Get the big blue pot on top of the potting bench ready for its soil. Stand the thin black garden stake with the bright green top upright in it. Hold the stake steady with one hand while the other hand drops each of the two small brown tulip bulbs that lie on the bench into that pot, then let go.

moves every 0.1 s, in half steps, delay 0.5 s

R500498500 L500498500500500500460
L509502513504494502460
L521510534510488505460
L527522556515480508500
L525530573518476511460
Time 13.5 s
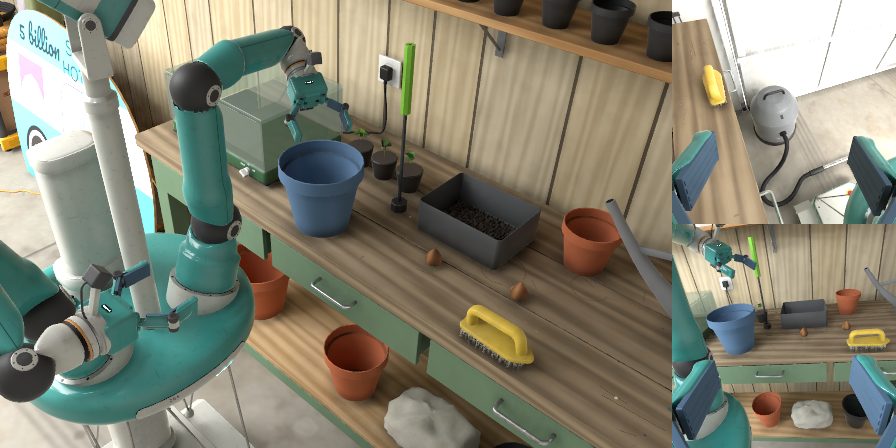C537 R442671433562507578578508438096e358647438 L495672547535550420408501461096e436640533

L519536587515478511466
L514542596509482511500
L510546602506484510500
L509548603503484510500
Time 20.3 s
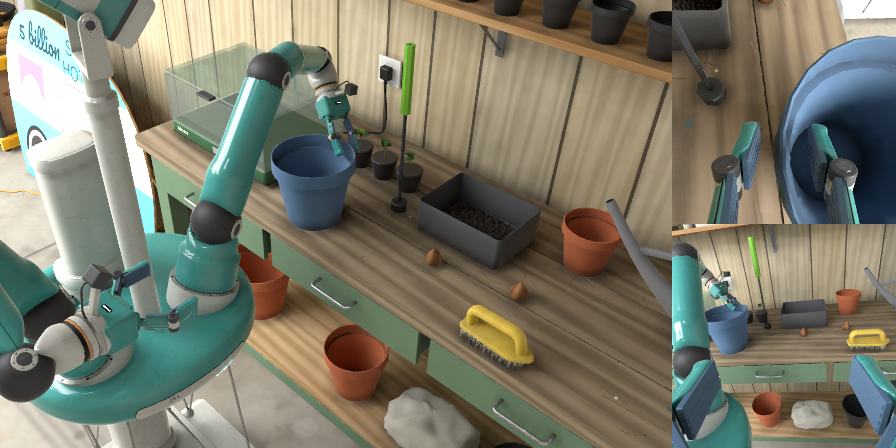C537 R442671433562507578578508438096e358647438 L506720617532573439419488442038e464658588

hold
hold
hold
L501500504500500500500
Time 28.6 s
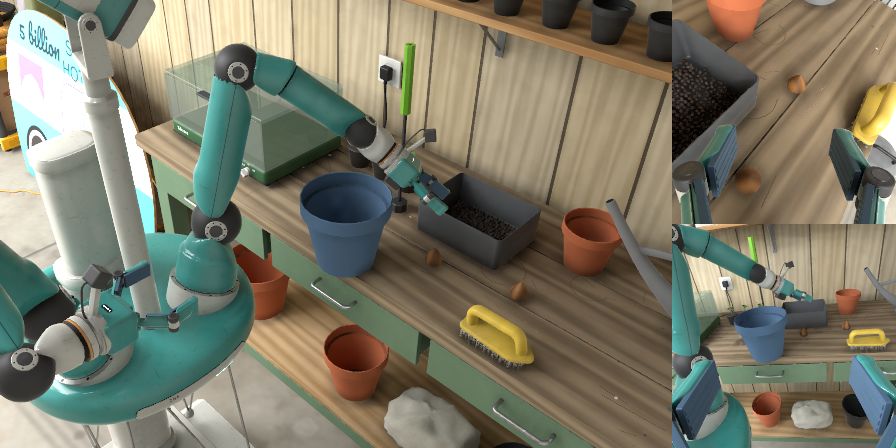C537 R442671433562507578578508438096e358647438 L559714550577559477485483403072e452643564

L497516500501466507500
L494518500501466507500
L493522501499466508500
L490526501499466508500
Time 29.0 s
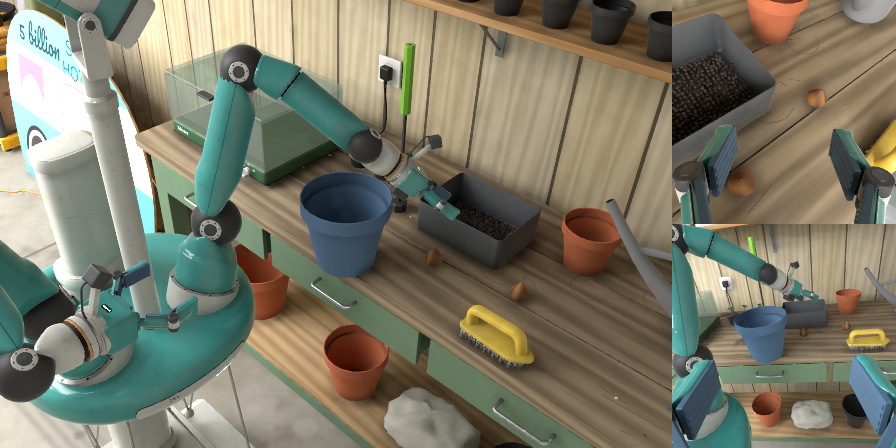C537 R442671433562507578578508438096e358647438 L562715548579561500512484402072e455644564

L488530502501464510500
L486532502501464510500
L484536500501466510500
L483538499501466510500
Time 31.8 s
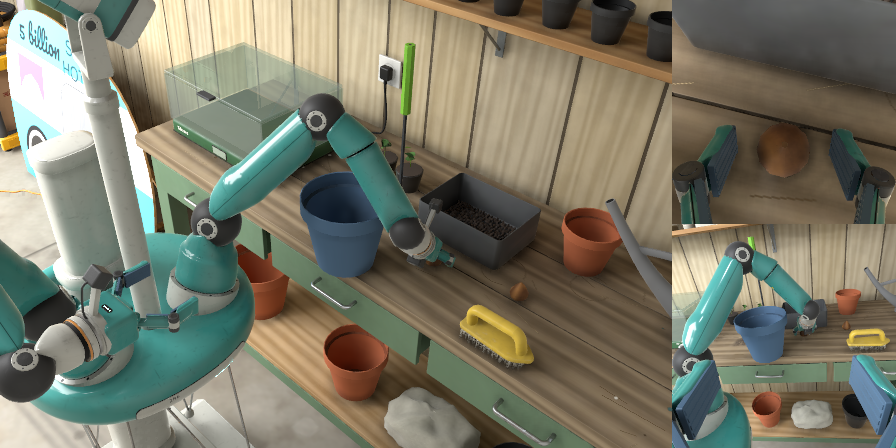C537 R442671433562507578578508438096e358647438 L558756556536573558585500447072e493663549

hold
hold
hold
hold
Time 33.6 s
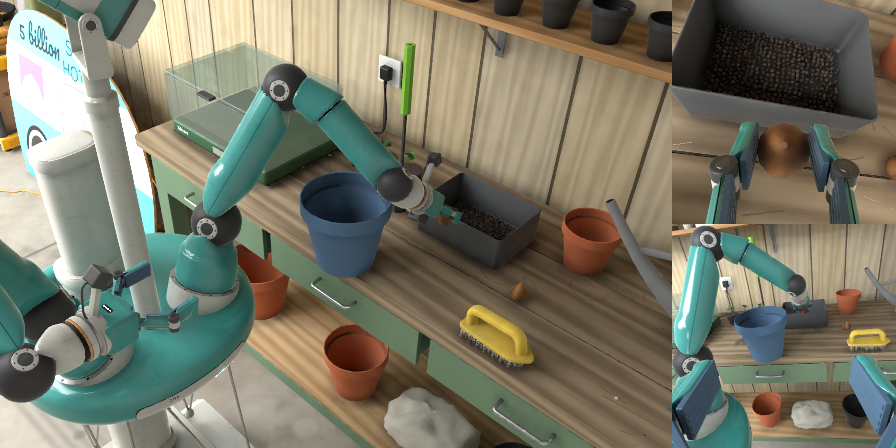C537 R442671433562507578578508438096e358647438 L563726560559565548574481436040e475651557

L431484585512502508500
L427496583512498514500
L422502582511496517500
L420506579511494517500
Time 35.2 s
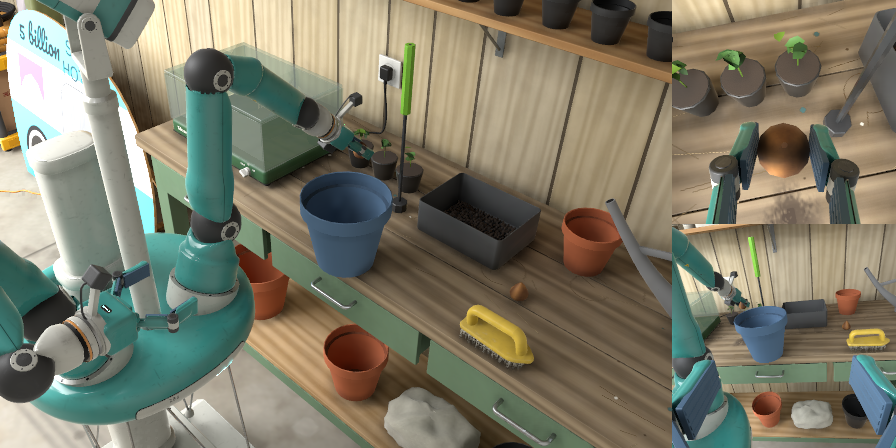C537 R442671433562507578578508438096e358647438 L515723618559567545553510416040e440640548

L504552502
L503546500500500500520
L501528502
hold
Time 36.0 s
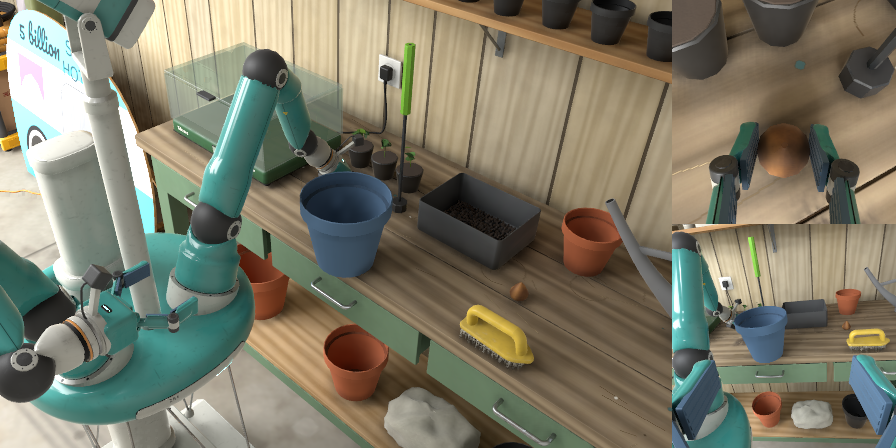C537 R442671433562507578578508438096e358647438 L517755623565573521531500405040e463651577

hold
hold
hold
L496462498
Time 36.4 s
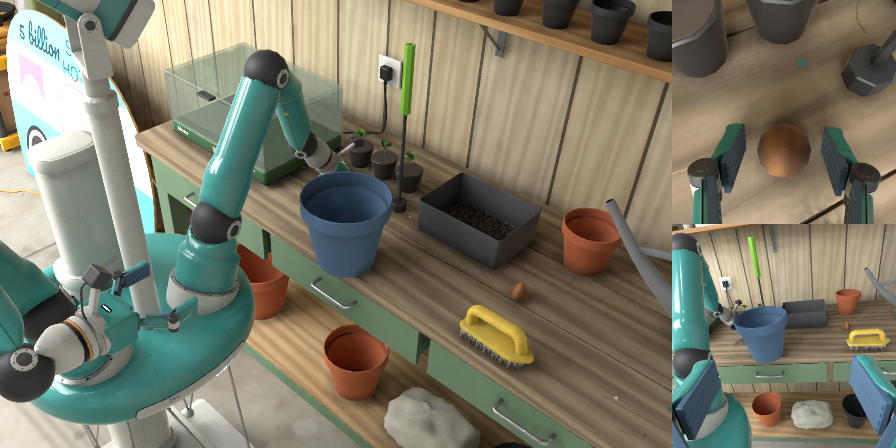C537 R442671433562507578578508438096e358647438 L517756623565573522531500405060e464652578

L493426495499502498500
L493402485499502496500
L498400473499502493500
L513404457498506488500
L527412443497510484512
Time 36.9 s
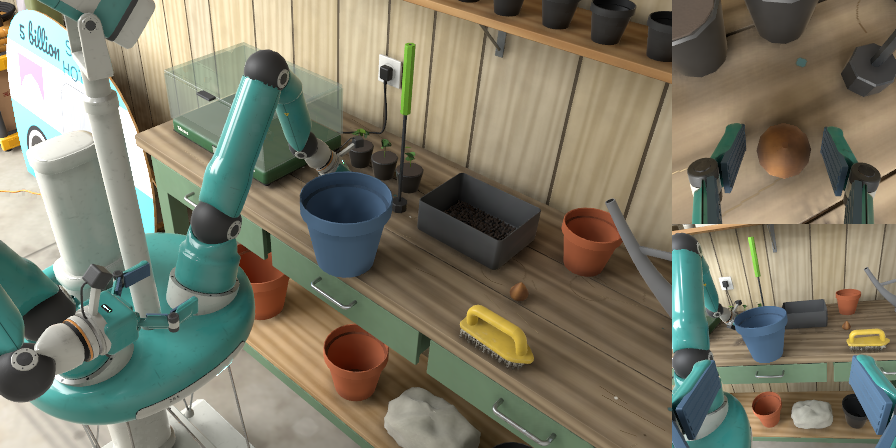C537 R442671433562507578578508438096e358647438 L517757623565573522531500405060e464652578

L534418432496512480500
L533422427495512478500
L536426425496512483500
L540432421498512486500
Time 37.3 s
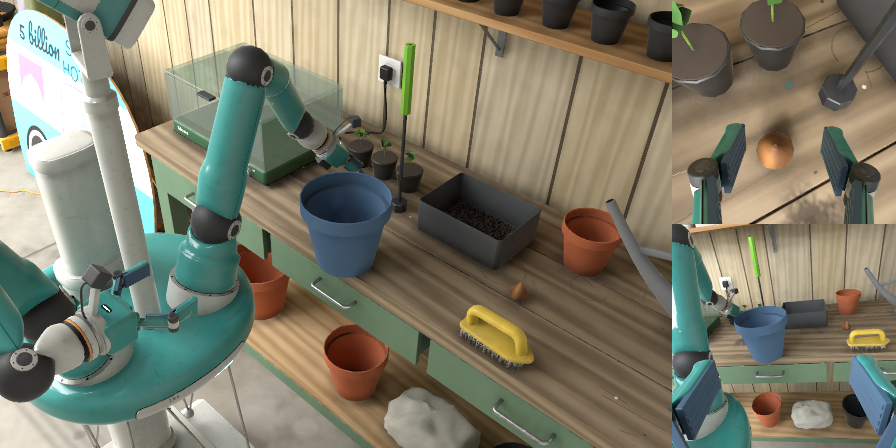C537 R442671433562507578578508438096e358647438 L516738620568571521530499405060e456644564

L547442416501510486500
L549452416504508489500
L549462416505504496500
L549472416507500502500
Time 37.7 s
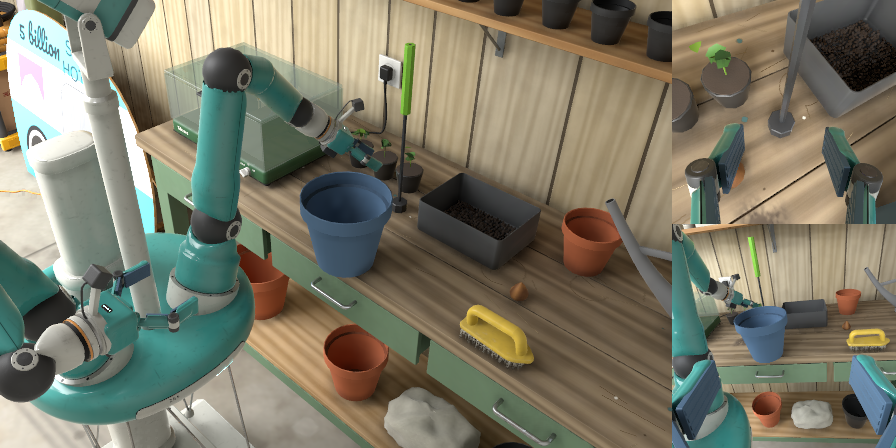C537 R442671433562507578578508438096e358647438 L522723608577563515524494403062e447640551

L551484418507498505500
L553496421505496512500
L561508424506494516500
L568520426506492519500
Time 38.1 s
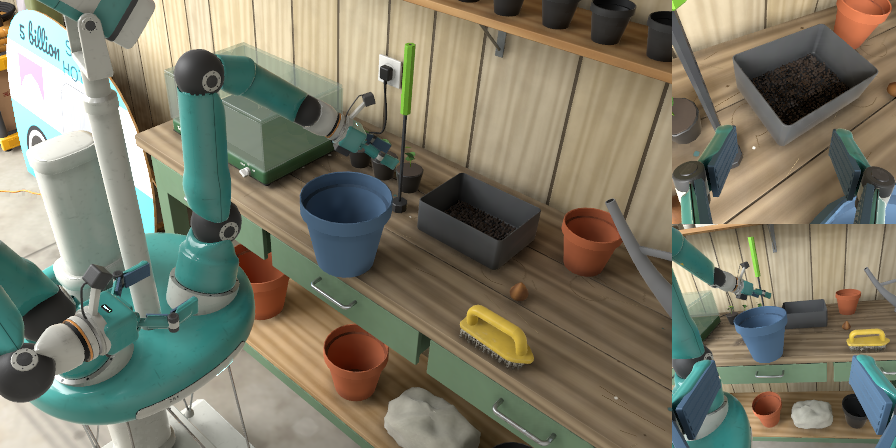C537 R442671433562507578578508438096e358647438 L532708589584554509515492401072e434639547

L575532431507492518500
L576542435506492516500
L573544438506490513500
L572544436505490509500
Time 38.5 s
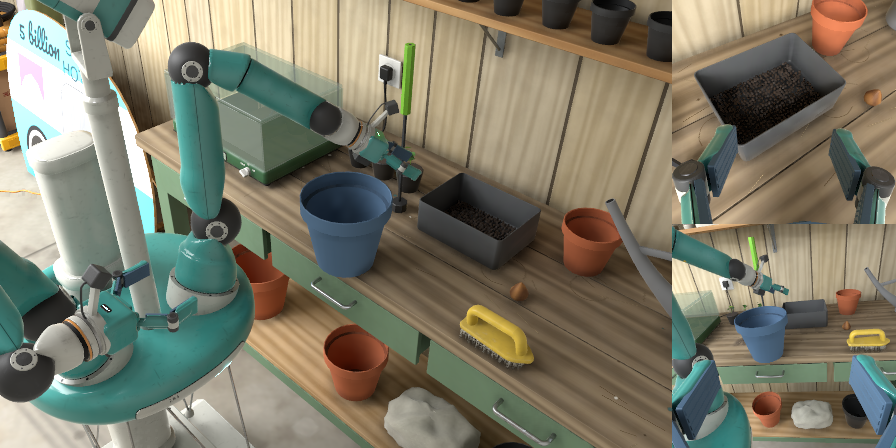C537 R442671433562507578578508438096e358647438 L543705571581557513517497402072e431641561

L571544435502490506500
L569544433498490504500
L568544432495490504500
L566546433496490501500
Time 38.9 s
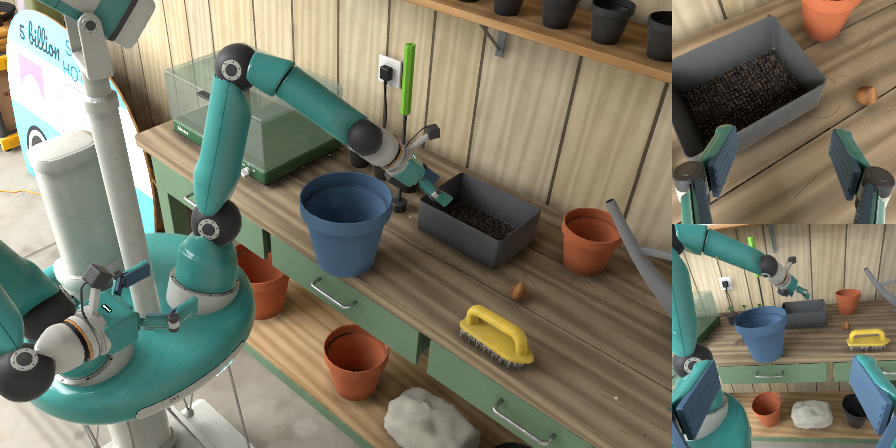C537 R442671433562507578578508438096e358647438 L559712556572567520523505403072e455644564

L563548436492490499500
L557546441490490498500
L545540454490492498500
L534530466493494498500
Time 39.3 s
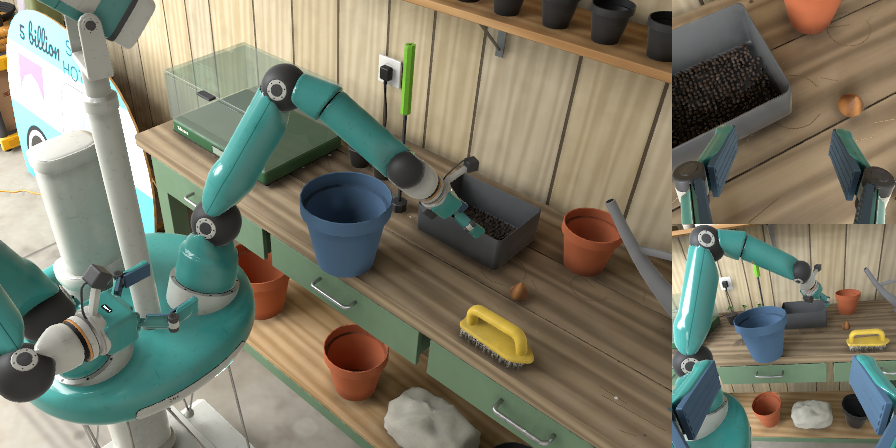C537 R442671433562507578578508438096e358647438 L573721543566570527530508405072e477651555

L519514482
hold
hold
hold
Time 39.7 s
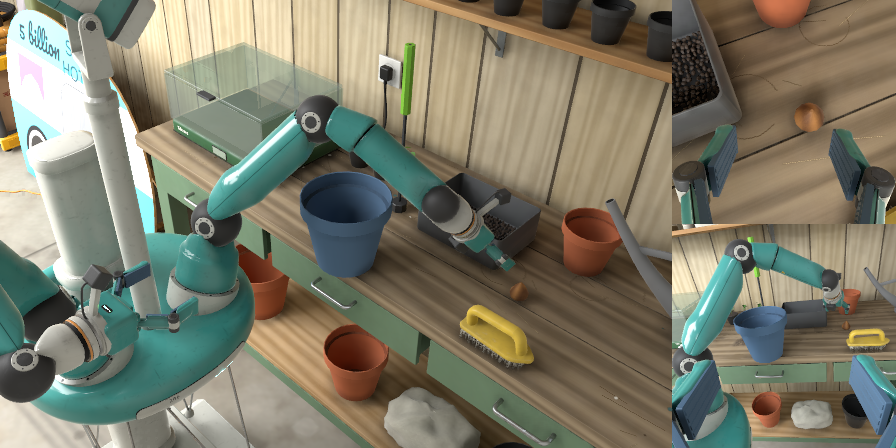C537 R442671433562507578578508438096e358647438 L588733527562573529538504408072e494663543

L500498503499500498500
hold
L505506503
L514522507
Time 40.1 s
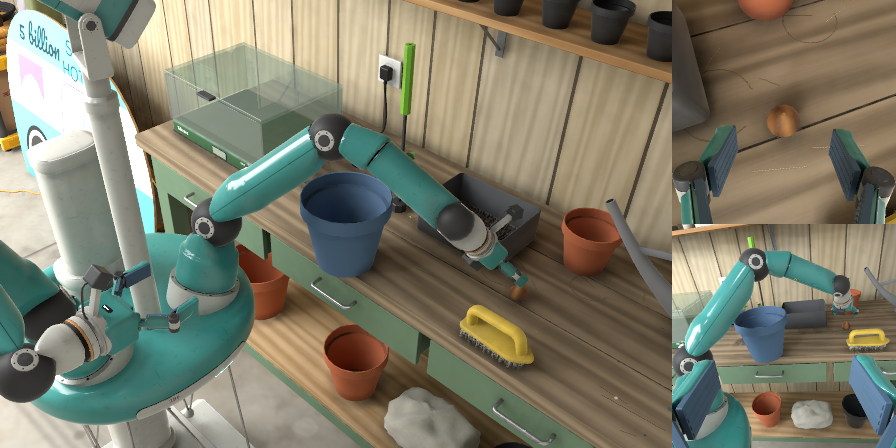C537 R442671433562507578578508438096e358647438 L593738522561574528541501409072e498668539

L521540509
L525548511
L526550512
L524548513
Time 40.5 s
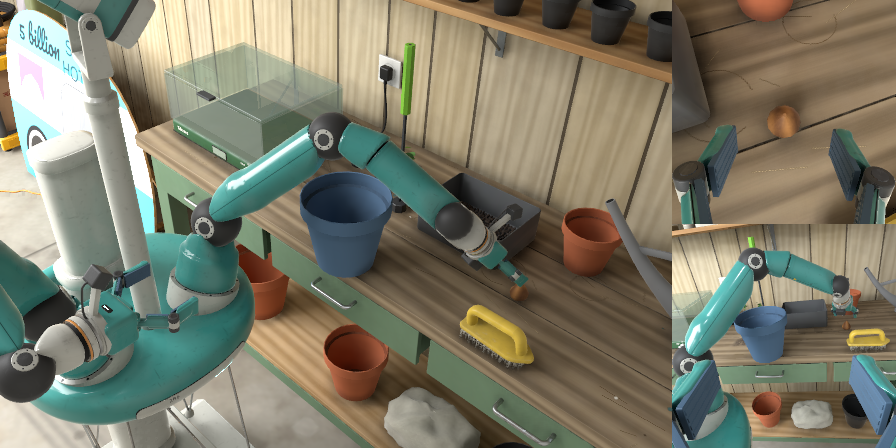C537 R442671433562507578578508438096e358647438 L593738523562573528541500409072e498667539

L522542513499502498500
L518534509
L512520505
hold
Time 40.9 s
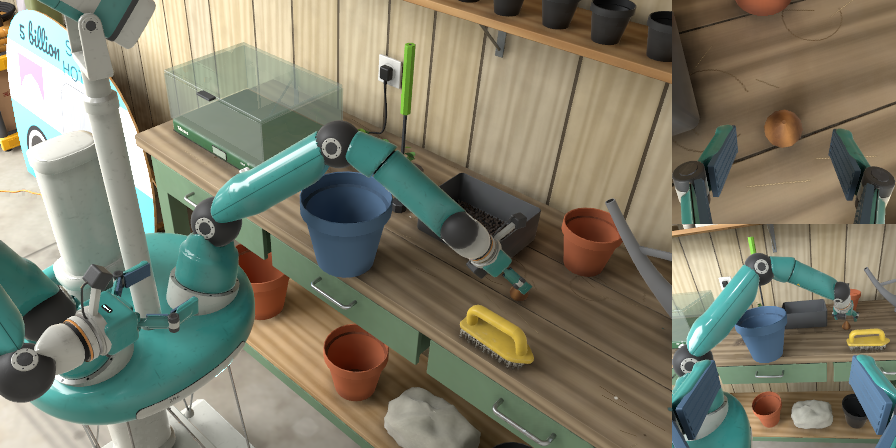C537 R442671433562507578578508438096e358647438 L597745524562573528541500409072e502673538

hold
L498498501500500500460
L498498501500500500460
L500498500500500500460
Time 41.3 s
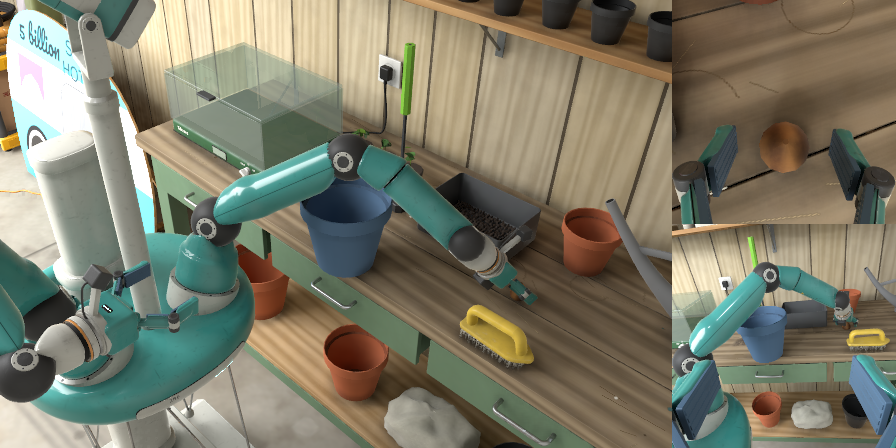C537 R442671433562507578578508438096e358647438 L602755527562573527540500409072e507679538

L500496500500500500463
hold
hold
hold
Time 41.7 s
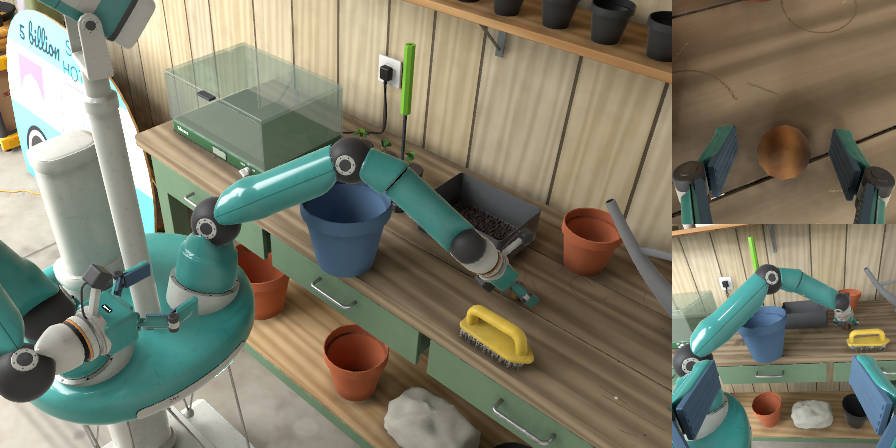C537 R442671433562507578578508438096e358647438 L603756527562573527540499409072e508681538

hold
hold
hold
L492458496
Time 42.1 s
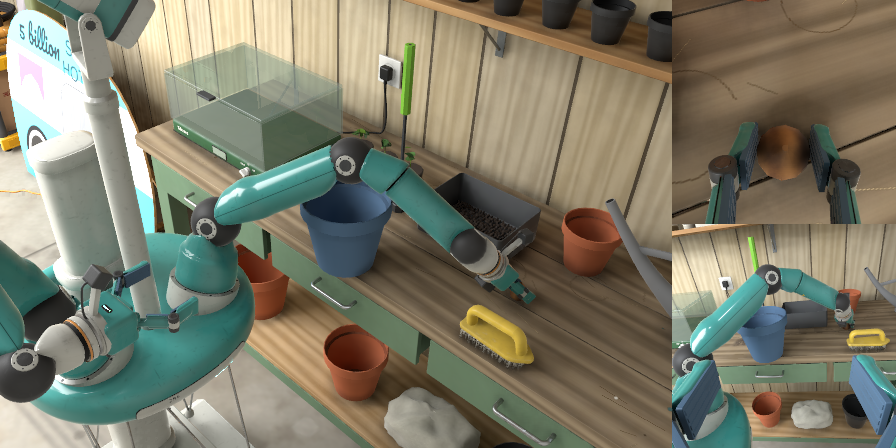C537 R442671433562507578578508438096e358647438 L603756527562573527540500409041e508681538

L485418495500500497500
L476396499
L472398511502504499500
L471410537502512496500
L469426563504518492500
L460436576504522489500
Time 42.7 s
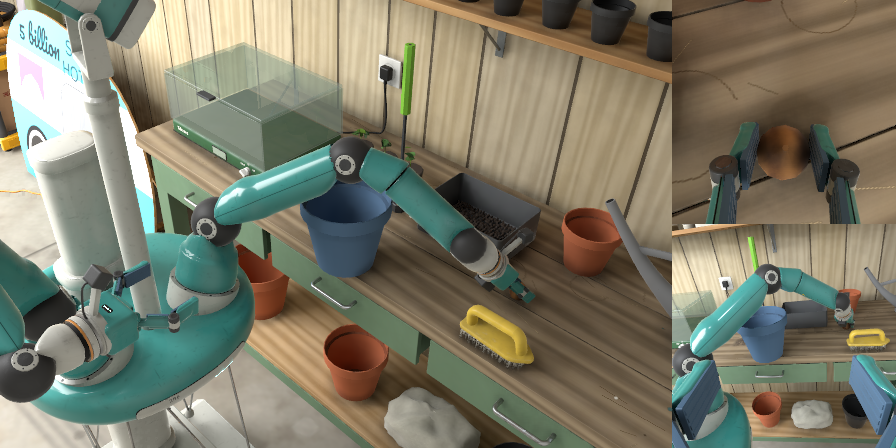C537 R442671433562507578578508438096e358647438 L602754527562573527540500409040e507679538

L450442574504524489500
L440448572504526492500
L433456570504528492500
L432462574504528489500
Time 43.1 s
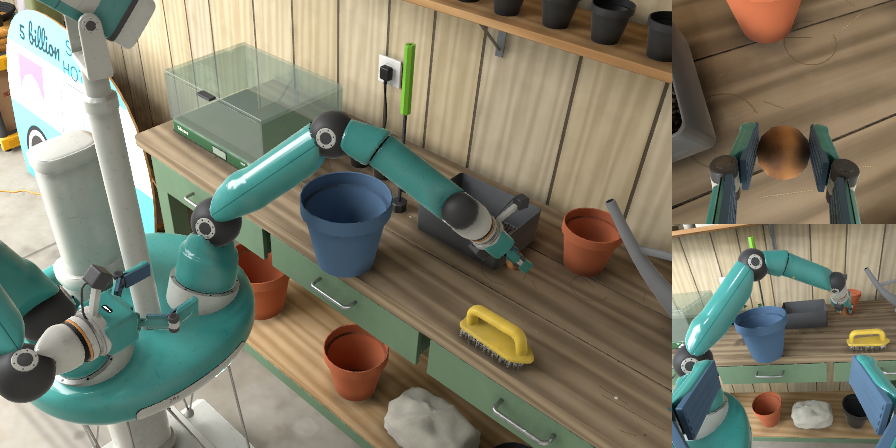C537 R442671433562507578578508438096e358647438 L598735528565572526538499408040e497666543

L433468575504526489500
L435474579502526490500
L438478582502526490500
L441482585504524492500
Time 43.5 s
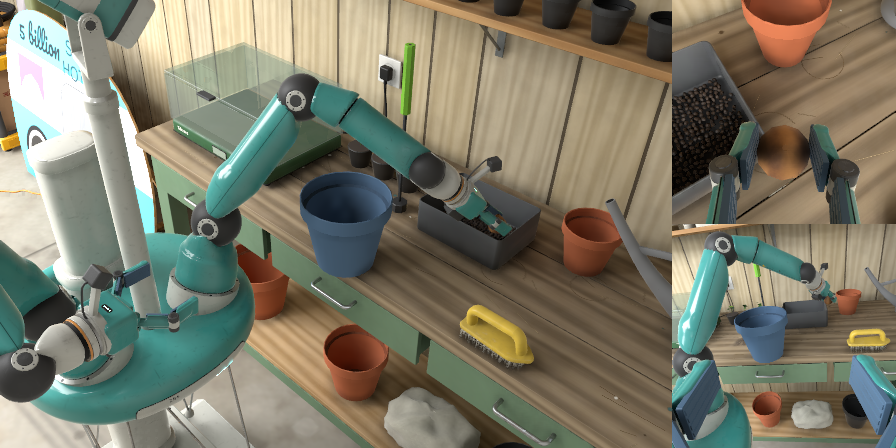C537 R442671433562507578578508438096e358647438 L588722543574565516522500402040e480654557

L439486583503522495500
L434494577504522499500
L426502571505522503500
L418512564505520506500
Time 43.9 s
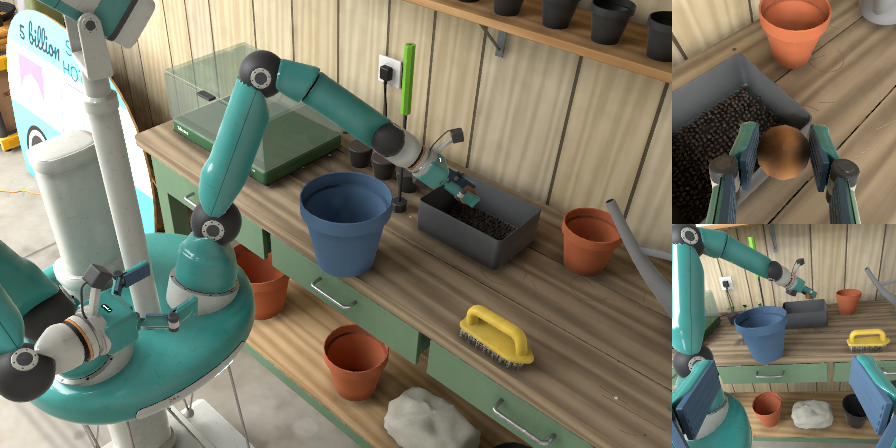C537 R442671433562507578578508438096e358647438 L574714559581559502502501400040e461646564

L415520557505518512500
L412530551503516516500
L411538544503514519500
L412546538501512520500
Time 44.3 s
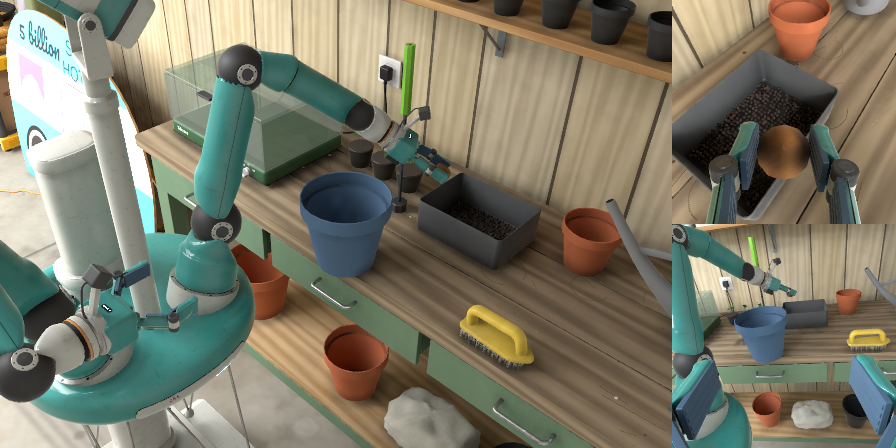C537 R442671433562507578578508438096e358647438 L559711579583554487482505402040e453643563

L417554532498512520500
L434572522499514517500
L456590514500514513500
L474602504499514508500
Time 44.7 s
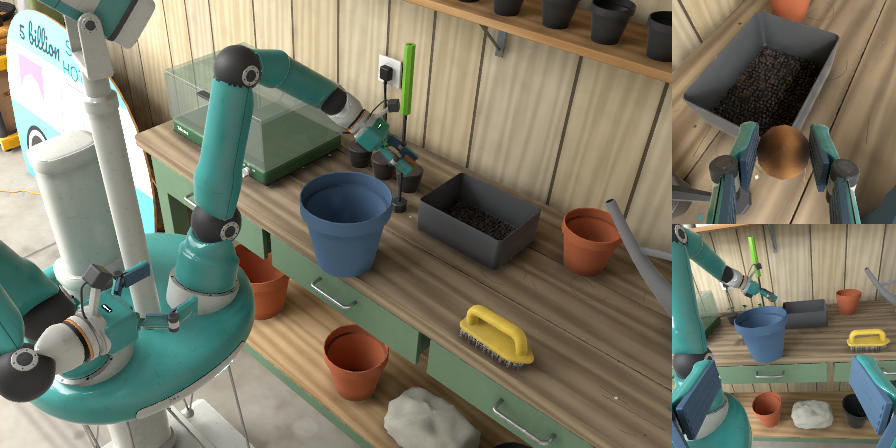C537 R442671433562507578578508438096e358647438 L540715591577560478468506405040e452643560

L483600496500512506500
L489582493501508504500
L496562495
L497550497
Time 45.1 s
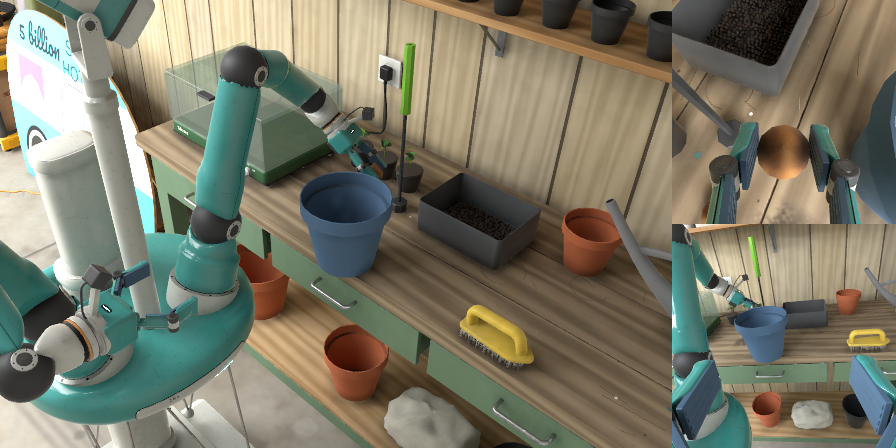C537 R442671433562507578578508438096e358647438 L524724597567569472460502408040e455644564

L497542500501500502520
L498524501
hold
hold
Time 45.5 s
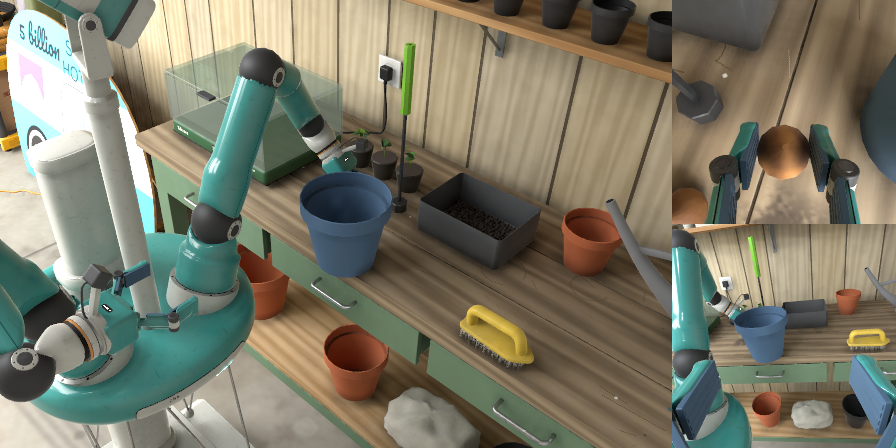C537 R442671433562507578578508438096e358647438 L518747598560572465451499413040e462651576

hold
hold
hold
hold
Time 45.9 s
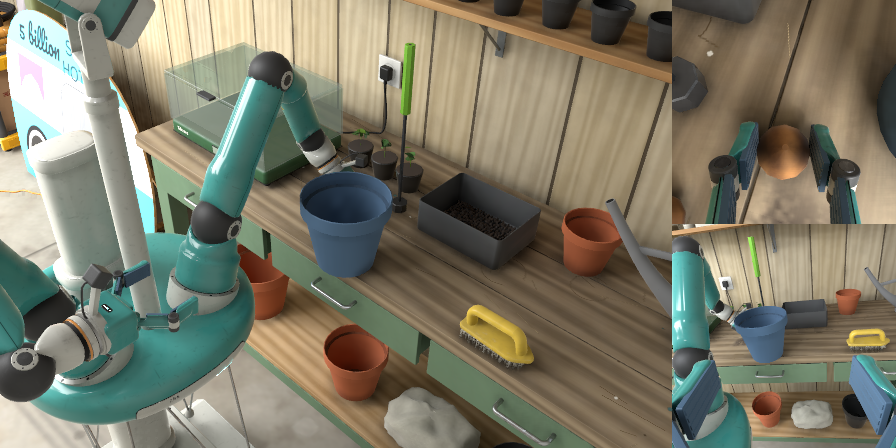C537 R442671433562507578578508438096e358647438 L518757597559573466450499413044e465654581

L494472502
L491442505
L488416510
L492404515499500498500
L498398520495498491500
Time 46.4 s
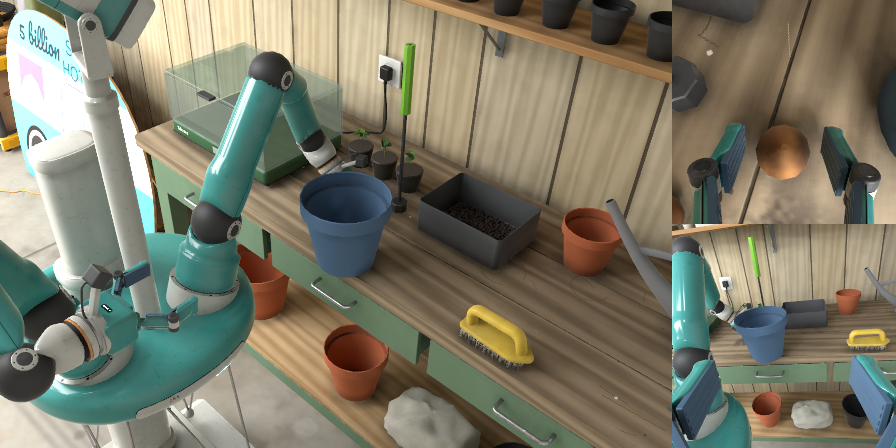C537 R442671433562507578578508438096e358647438 L518756597559573466450499413060e465654581

L508398525491496484506
L512398529489496481500
L515398530489494481500
L515396530490494479500
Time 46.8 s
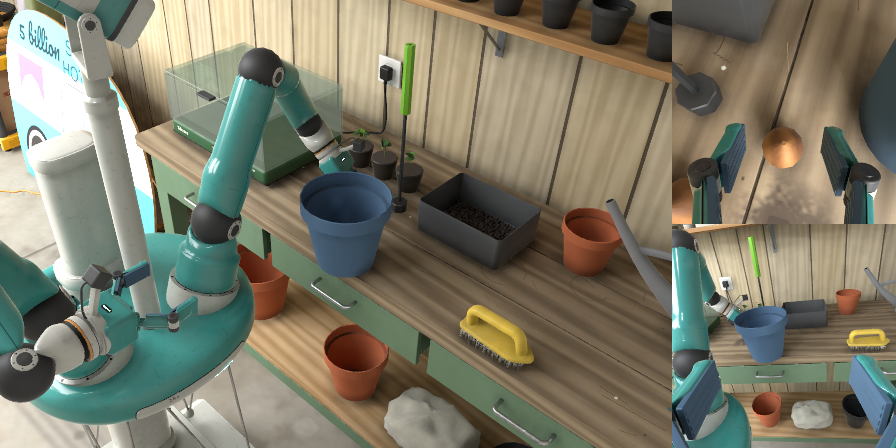C537 R442671433562507578578508438096e358647438 L516743599559573466451500413060e461650575

L513396528490494479500
L512396529490494479500
L512396529490494479500
L512396529489494478500
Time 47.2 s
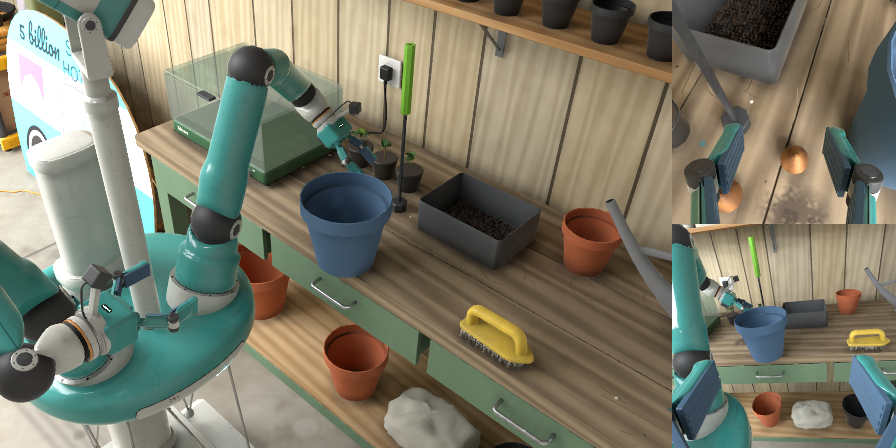C537 R442671433562507578578508438096e358647438 L517722604568564464453500412066e457646568

L511396528489494478500
L509404526490494479500
L508414525493496482500
L506432519495496485500
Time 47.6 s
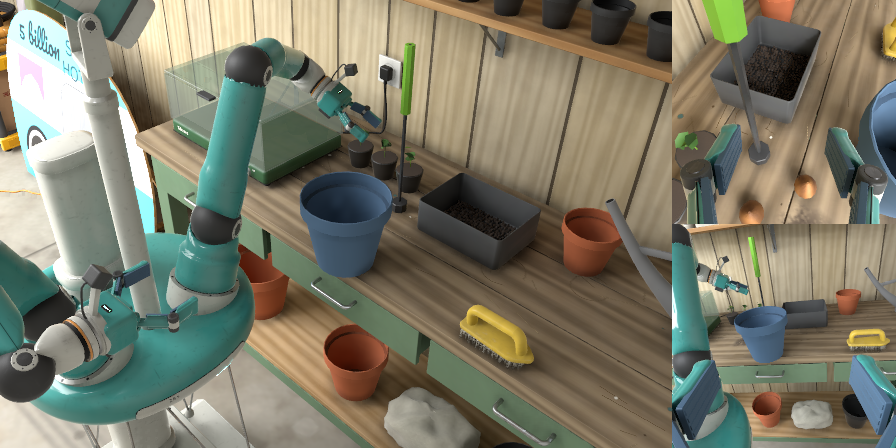C537 R442671433562507578578508438096e358647438 L520700610578551464457500410066e456645566

L505450515495496488500
L502472509
L501490504499500496500
hold
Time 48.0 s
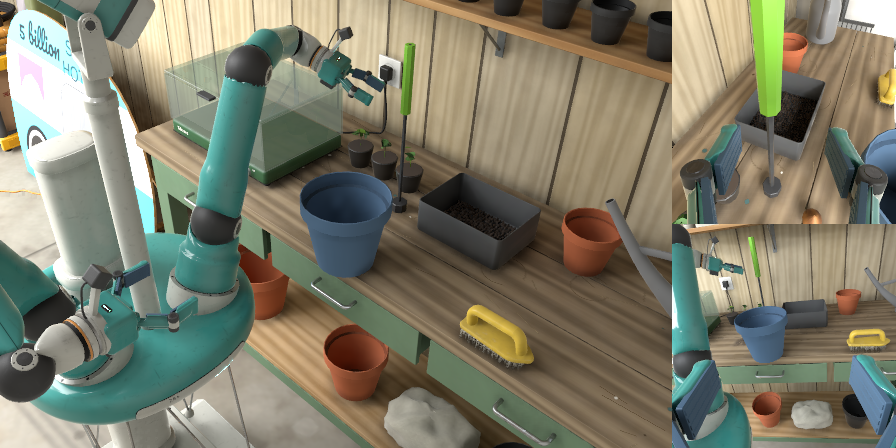C537 R442671433562507578578508438096e358647438 L522679615585538464461500408066e456645567

hold
L516516494
L534534487
L547548484
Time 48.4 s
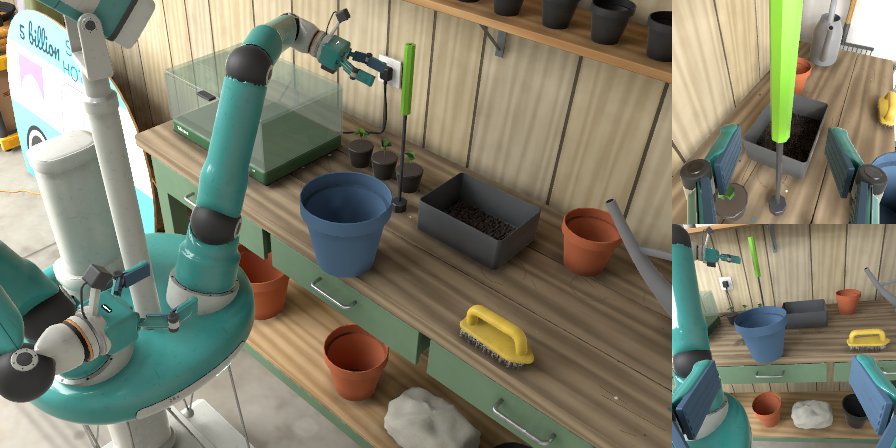C537 R442671433562507578578508438096e358647438 L522670618588532465463500407066e456646568

L551550483
L550542481
L545530482500498500500
L540520485
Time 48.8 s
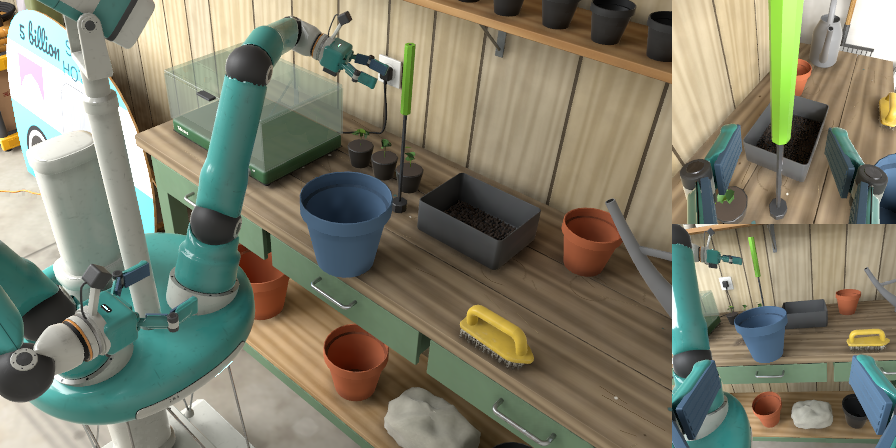C537 R442671433562507578578508438096e358647438 L524672617588531464462500407066e456646568

L532512486
L518504493
hold
hold
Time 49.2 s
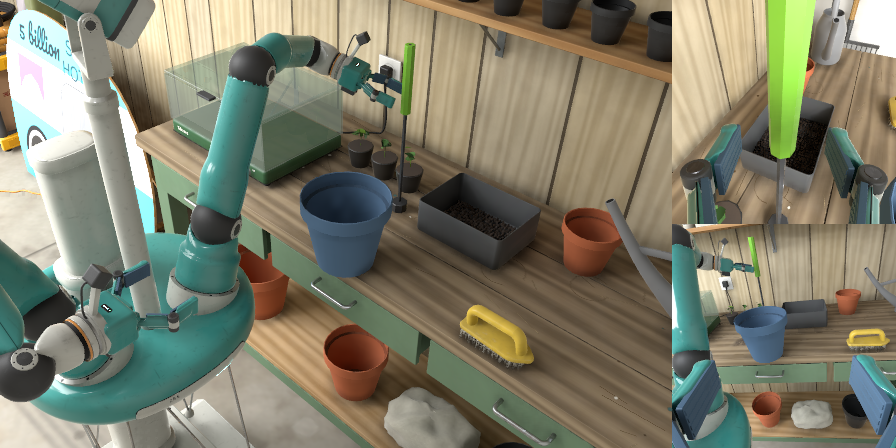C537 R442671433562507578578508438096e358647438 L536683613588531464462500407066e458647569

L500496500500500500460
L500498500500500500460
L500498500500500500460
L500498500500500500460
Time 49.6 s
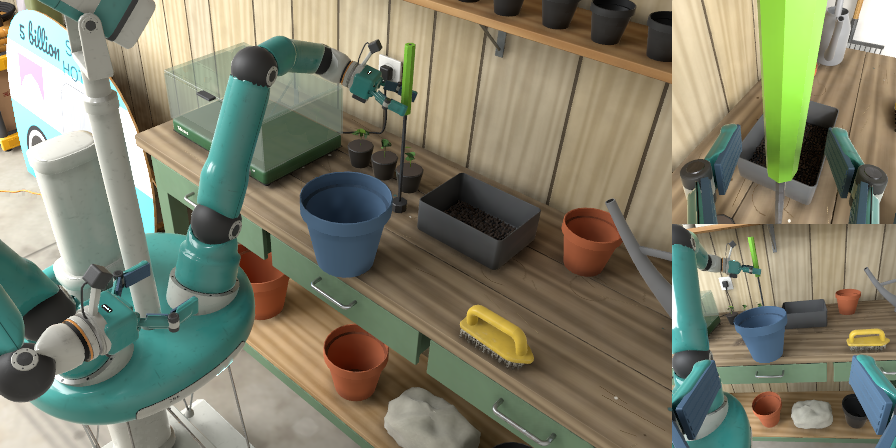C537 R442671433562507578578508438096e358647438 L541686611588531465463500407066e458647570

L500498500500500500462
hold
hold
hold
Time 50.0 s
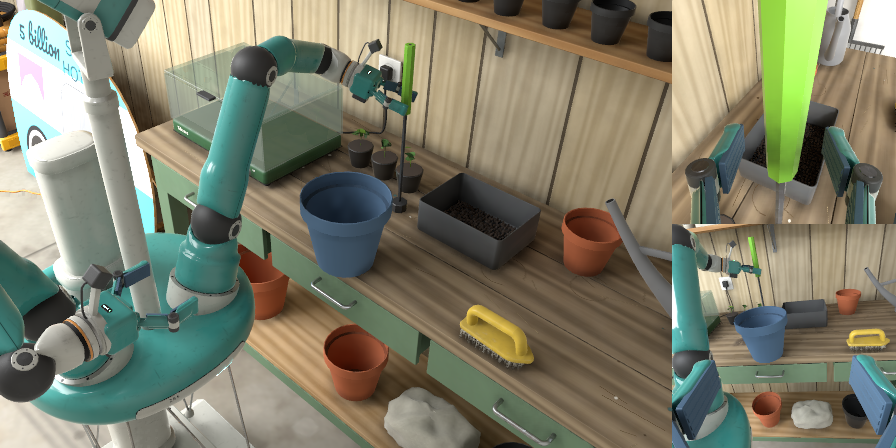C537 R442671433562507578578508438096e358647438 L541685611588531465463500407057e458647570

hold
hold
R508492522500500500460 L500468500
R518486545500502497460 L500436500
